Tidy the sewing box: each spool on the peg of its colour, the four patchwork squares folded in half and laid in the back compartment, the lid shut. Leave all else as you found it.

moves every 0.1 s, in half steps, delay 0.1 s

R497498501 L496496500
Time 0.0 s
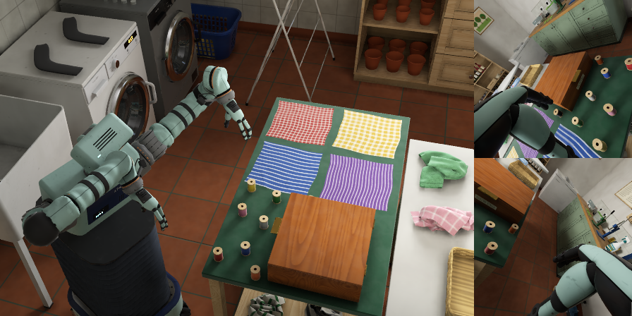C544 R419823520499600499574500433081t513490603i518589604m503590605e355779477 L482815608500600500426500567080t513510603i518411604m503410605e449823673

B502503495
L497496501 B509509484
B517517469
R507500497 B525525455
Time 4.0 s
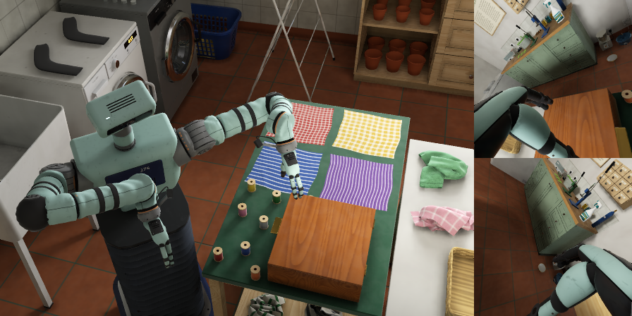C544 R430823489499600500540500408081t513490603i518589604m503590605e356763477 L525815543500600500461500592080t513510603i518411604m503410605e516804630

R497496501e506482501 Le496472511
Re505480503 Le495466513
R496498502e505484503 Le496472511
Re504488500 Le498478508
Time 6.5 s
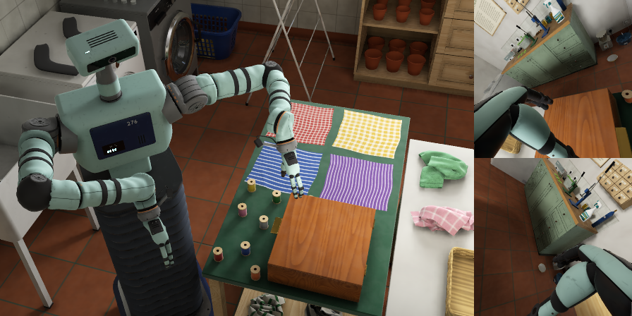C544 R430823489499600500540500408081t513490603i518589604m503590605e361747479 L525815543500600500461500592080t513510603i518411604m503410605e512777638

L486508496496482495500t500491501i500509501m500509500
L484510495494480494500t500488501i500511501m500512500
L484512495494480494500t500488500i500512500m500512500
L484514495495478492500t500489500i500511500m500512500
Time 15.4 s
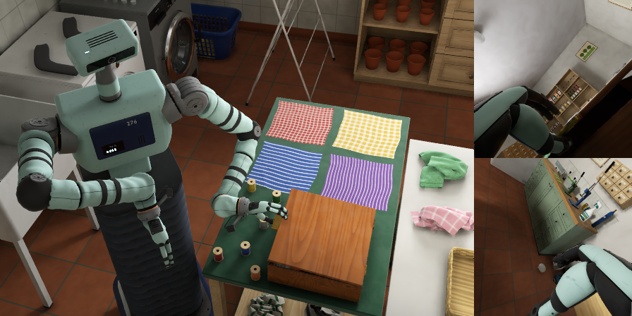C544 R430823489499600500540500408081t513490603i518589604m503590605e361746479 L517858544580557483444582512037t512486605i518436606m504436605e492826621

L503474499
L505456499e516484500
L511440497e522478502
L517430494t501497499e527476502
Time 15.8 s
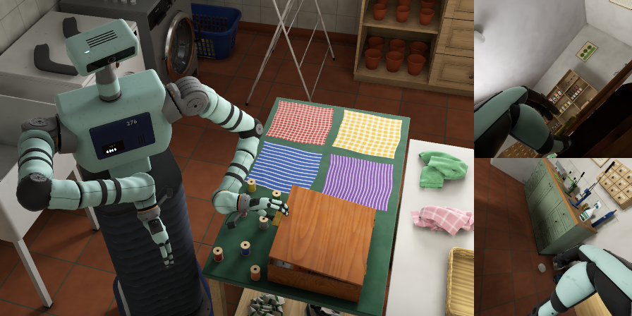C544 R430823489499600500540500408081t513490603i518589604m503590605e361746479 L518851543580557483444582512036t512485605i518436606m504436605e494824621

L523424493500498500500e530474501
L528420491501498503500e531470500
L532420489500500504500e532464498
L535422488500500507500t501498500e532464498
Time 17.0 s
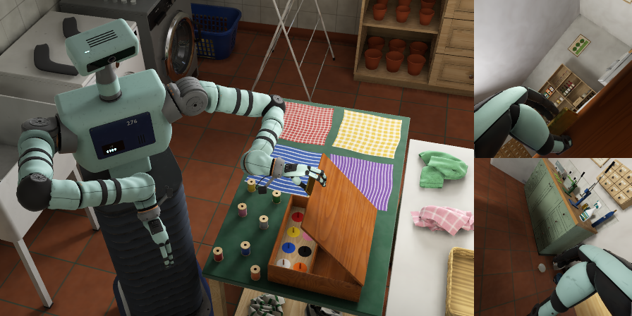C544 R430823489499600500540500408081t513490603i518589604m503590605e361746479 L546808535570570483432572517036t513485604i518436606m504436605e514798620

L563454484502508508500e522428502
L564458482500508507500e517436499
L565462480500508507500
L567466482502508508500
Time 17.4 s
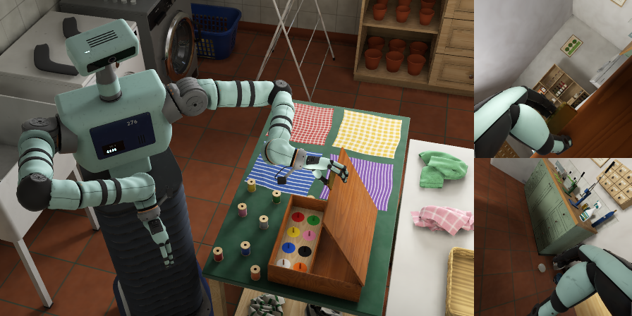C544 R430823489499600500540500408081t513490603i518589604m503590605e361746479 L560799530564574480429567522036t513485604i518436606m504436605e518783619

L564470482503510507500
L561476483503508507500
L556482484501508505500
L550488486501508505500
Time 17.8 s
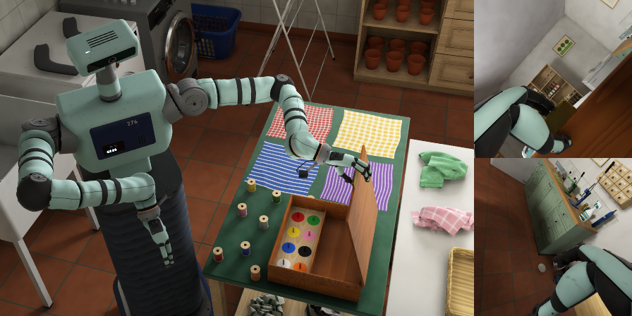C544 R430823489499600500540500408081t513490603i518589604m503590605e361746479 L575794526558579478426562528036t513485604i518436606m504436605e520776617

L544490489501506505500
L538494490501504503500t499499500
L530496492502504501500
L519496495502502501500
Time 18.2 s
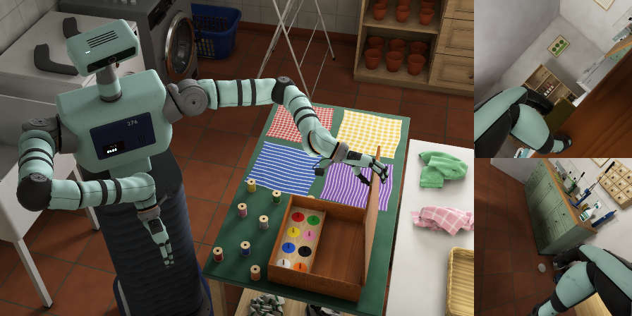C544 R430823489499600500540500408081t513490603i518589604m503590605e361746479 L585792523554581477426559532035t513484604i518436606m503436605e521775612

L507496497
Lt500500501
L496496502
hold
Lt500501499
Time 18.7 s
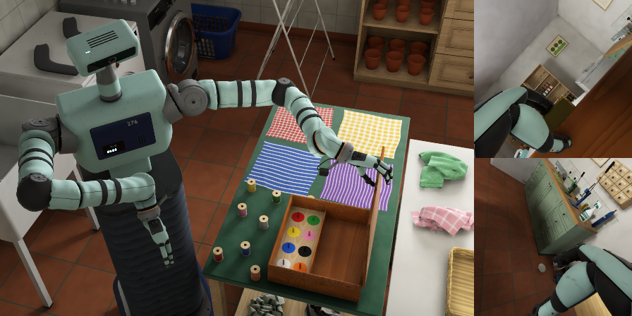C544 R430823489499600500540500408081t513490603i518589604m503590605e361746479 L587792522553581477426558533036t512484605i518436606m504436605e522775611

hold
hold
L496496500
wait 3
L499496502499502502500
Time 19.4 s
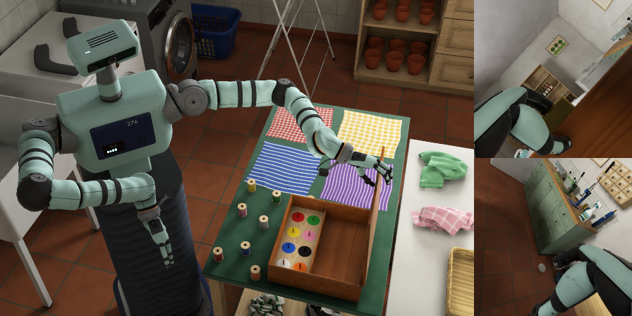C544 R430823489499600500540500408081t513490603i518589604m503590605e361746479 L587792522553581477426558533036t512485604i518436606m504436605e522775610

L504496500
L507496500
L507496497502500501500
L507496497502502501500
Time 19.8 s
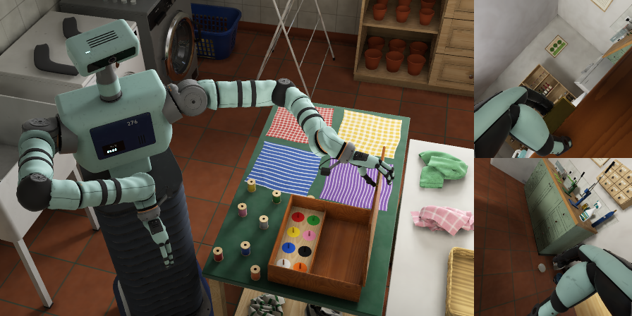C544 R430823489499600500540500408081t513490603i518589604m503590605e361746479 L588792521552582476425558533037t512486604i518436606m504436605e522775610

L508496498t501499500
L507496500
L507496500500500500500
L507496500
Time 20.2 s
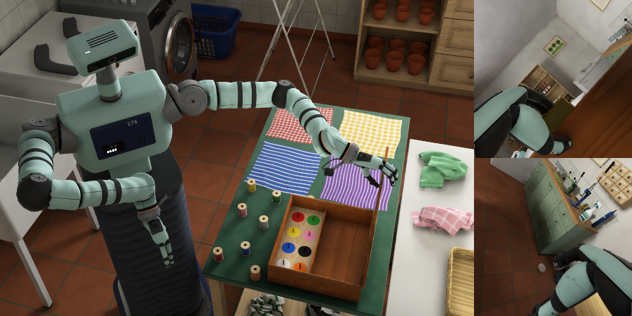C544 R430823489499600500540500408081t513490603i518589604m503590605e361746479 L591792521552582476425557534037t513486604i518436606m504436605e522776608

L508496498500502500500
L508496498501502503500
L505496499t500499500
L507496497500502500500t500499501
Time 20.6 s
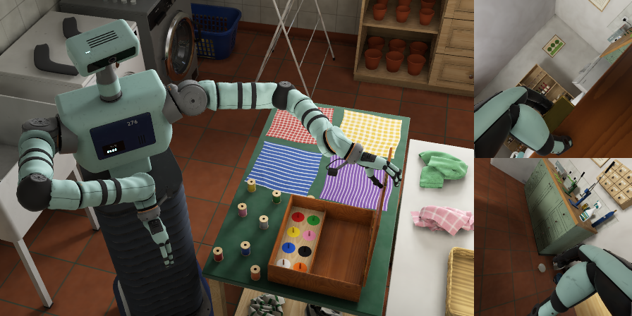C544 R430823489499600500540500408081t513490603i518589604m503590605e361746479 L593793520550583476425556535037t513486604i518436606m503436605e522776606

L508496498
L507496500
L505496499500502500500t499499500
L507496500
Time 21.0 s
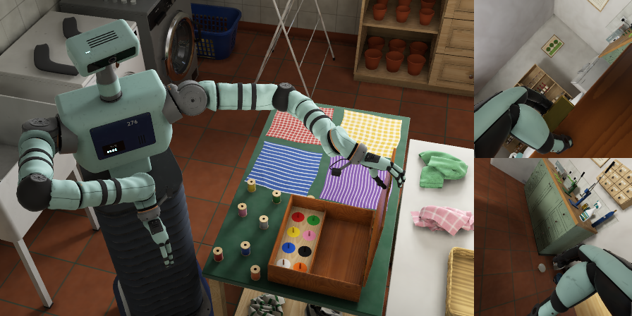C544 R430823489499600500540500408081t513490603i518589604m503590605e361746479 L595793519550583476425555536036t513485605i518436606m503436605e522776605

hold
L497496501500500500500
hold
Lt500500499
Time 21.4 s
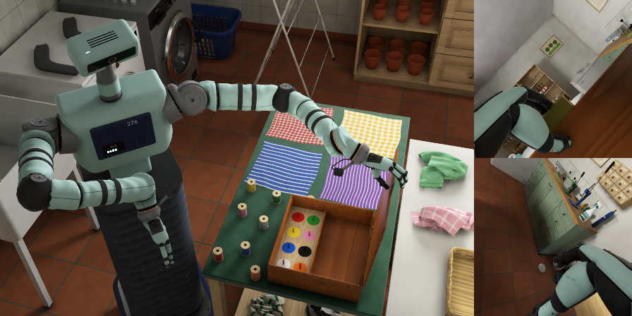C544 R430823489499600500540500408081t513490603i518589604m503590605e361746479 L597793519549584476425555537036t512485605i518436606m503436605e522776604

L499496502
L503496499
L505498499502500501500t500501500
L505498499
L508498498499502502500
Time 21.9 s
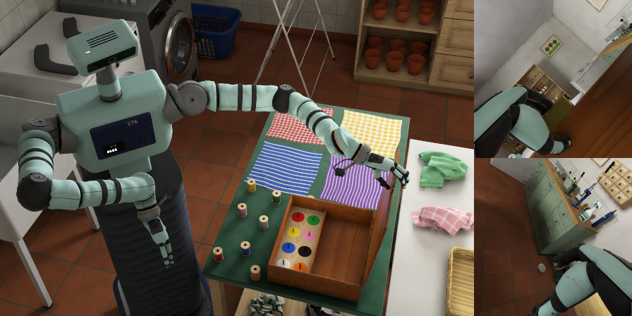C544 R430823489499600500540500408081t513490603i518589604m503590605e361746479 L598793518549584476425554537036t512485604i518436606m503436605e522776603

L508496498499502502500
L507496500
L507498500
L507498497502502501500
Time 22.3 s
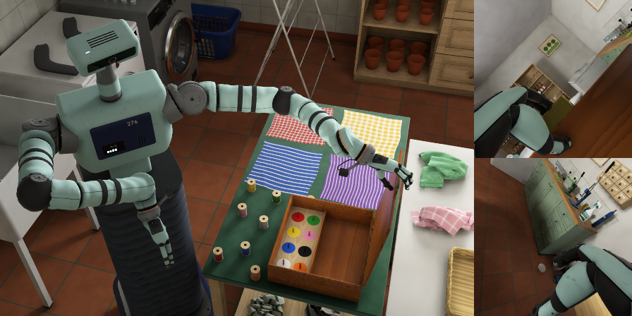C544 R430823489499600500540500408081t513490603i518589604m503590605e361746479 L600793518548584476424553538037t512486604i518436606m504436605e523776601

L507498497
L505498499
L507496500
L507498500
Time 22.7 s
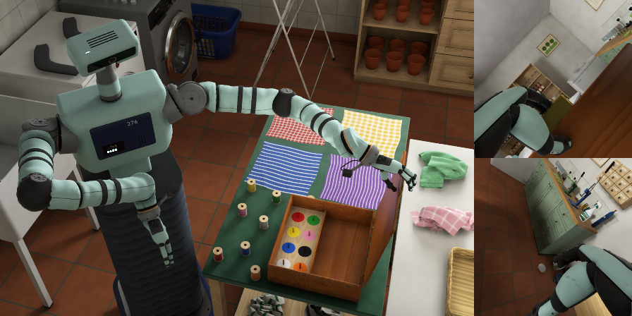C544 R430823489499600500540500408081t513490603i518589604m503590605e361746479 L602794517547585476424553539037t512486604i518436606m504436605e523776598

L503498499
Lt500499500
hold
hold
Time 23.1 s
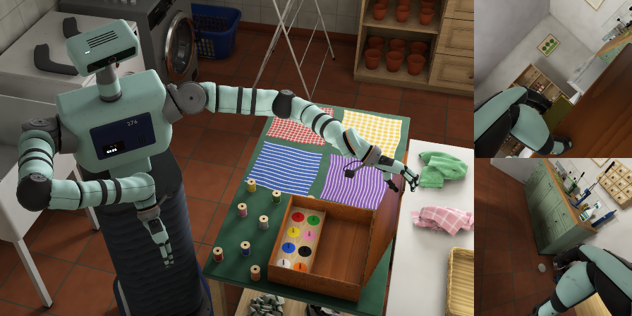C544 R430823489499600500540500408081t513490603i518589604m503590605e361746479 L604794517547585476424553539038t512486604i518436606m503436605e523777597

Lt500498500
Lt501500500i500498499m500498500
L496490502t501506500i500493499m500492500
L492482505t501508500i500492500m500492500
L491474504t500508500e502482504
L493468503t500504500e503480499
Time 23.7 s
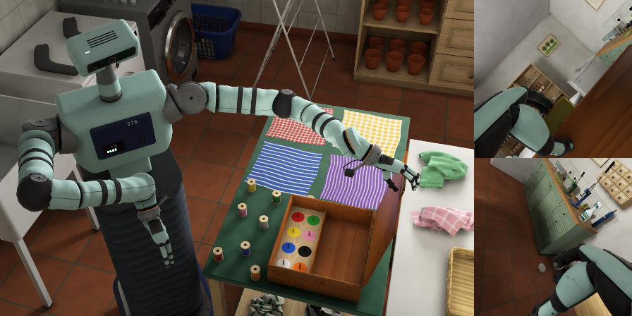C544 R430823489499600500540500408081t513490603i518589604m503590605e361746479 L603793517547585476424553539047t513490604i518431605m503430605e523776597

L495460501e501486494
L495456501
L480460507t500499500
L457468514501502503500
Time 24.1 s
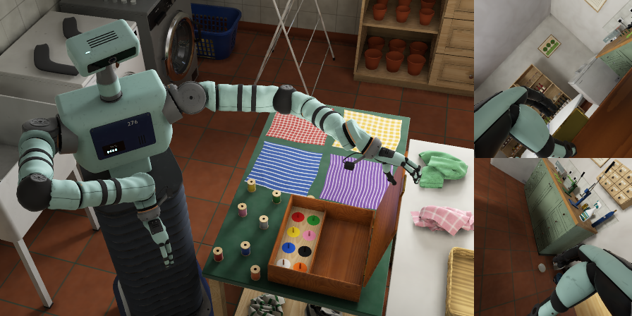C544 R430823489499600500540500408081t513490603i518589604m503590605e361746479 L603785517547585476424553539054t513494604i518428606m503428605e523772597

L444480520502506504500
L438492526503510507500
L436502534505510508500
L434510537505510508500
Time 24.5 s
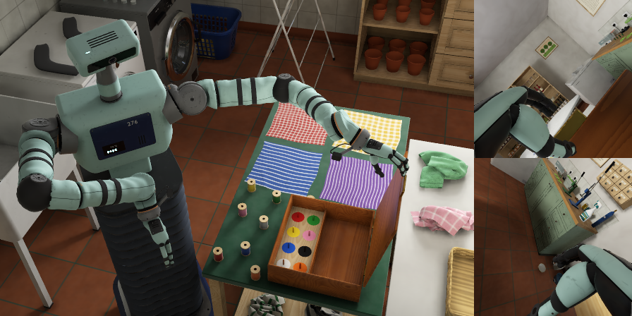C544 R430823489499600500540500408081t513490603i518589604m503590605e361746479 L592781521544586475425550542053t513494604i518428606m503428605e522767608

L431518543504512509500
L430520547506512510500
L430522544507512509500e447356522
L426526542507514509500e441362498
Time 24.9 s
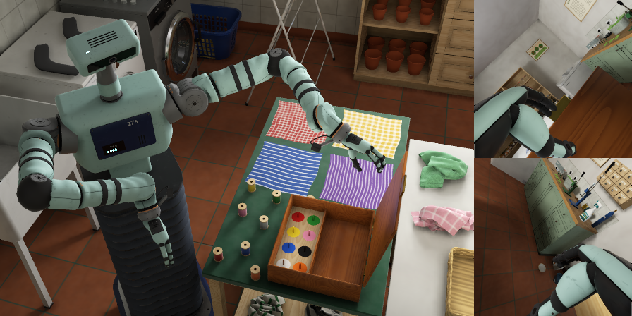C544 R430823489499600500540500408081t513490603i518589604m503590605e361746479 L578786530538589475426545550053t513493604i518428606m503428605e517749622

L429530546507516511500e448404502
L432532548509516512500
L435536550510516511500
L436540548510516511500
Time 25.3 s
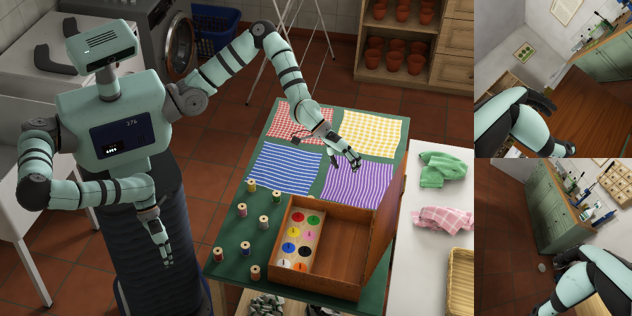C544 R430823489499600500540500408081t513490603i518589604m503590605e361746479 L563793539529592476430538560053t513493604i518428606m503428605e505726623

L437542547510516511500
L439542543508516510500
L442544540509516508500
L444546539509516508500
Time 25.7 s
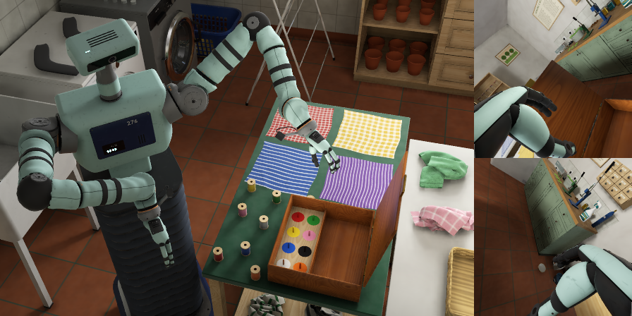C544 R430823489499600500540500408081t513490603i518589604m503590605e361746479 L550802549521596479436530571053t513493604i518428606m503428605e501724629

L450546538508514510500
L454546535507512509500
L457544533508512507500
L462540529508512507500
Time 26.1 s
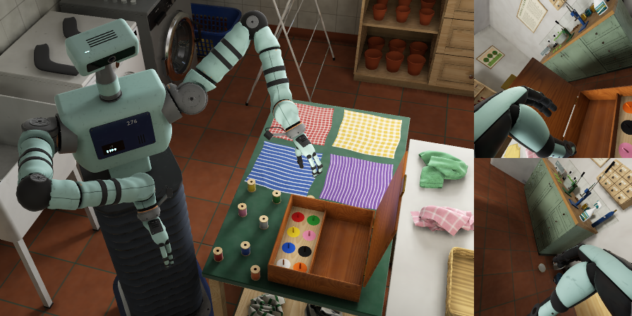C544 R430823489499600500540500408081t513490603i518589604m503590605e361746479 L538813557513598483442522579053t513493604i518428606m503428605e499726634

L474526520504508505500
hold
L495498501
hold
